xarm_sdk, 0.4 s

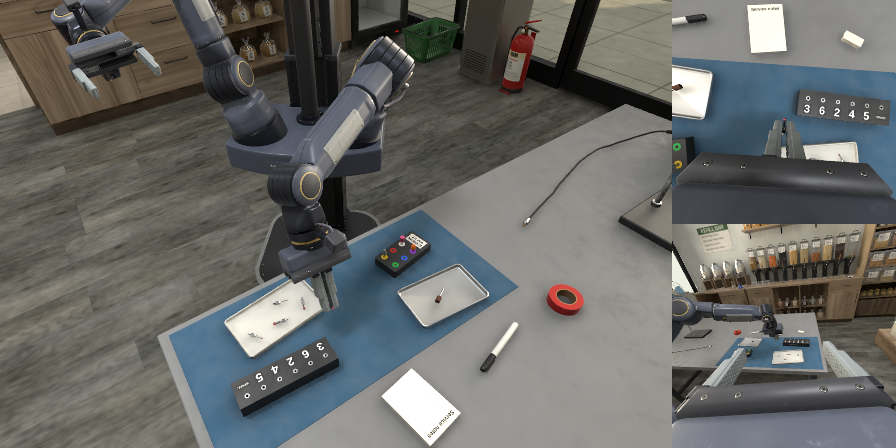R 443 -245 378, 64 74 -22, 75 -66 -3, 110. L 705 161 86, 32 24 -92, 62 -79 1, 6. Camera 1159 259 701, -73 -12 -68, -12 99 -4
right.set_servo_cartesian([442.9, -245.3, 377.7, -173.5, -77.2, 42.6])
right.set_gripper_position(850)
left.set_servo_cartesian([705.2, 161.2, 85.9, 179.2, -23.5, 38.3])
left.set_gripper_position(45)

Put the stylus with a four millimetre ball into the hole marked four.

right.set_servo_cartesian([442.9, -245.6, 377.7, -173.7, -77.3, 42.8])
left.set_servo_cartesian([744.1, 134.7, 91.2, 178.4, -44.5, 38.2])
left.set_gripper_position(28)
